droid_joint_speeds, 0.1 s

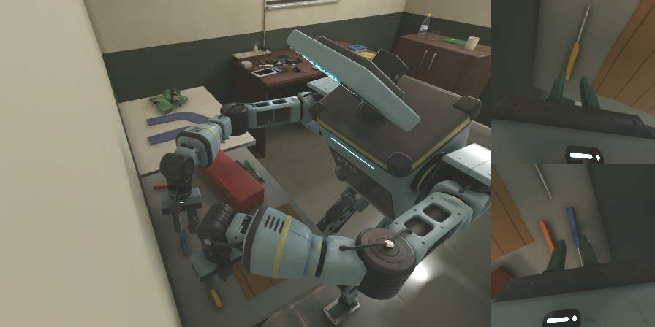R joints 118 20 -85 60 89 -80 -42, 678 -124 59, 13 18 -98, 98 -15 10, 28. L joints 123 12 -92 61 88 -87 -35, 652 87 73, 9 1 -100, -99 -12 -10, 28. Torso joints 353. Base. Camera 730 409 719, -35 -69 -64, -89 46 -1

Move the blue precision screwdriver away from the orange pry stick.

[0.00, 0.00, 0.00, 0.00, 0.00, 0.00, 0.00, 0.74, -0.07, -0.19, -0.01, -0.32, -0.04, 0.06, -0.32, 0.75, 0.000, 0.000, 0.000, 0.00]
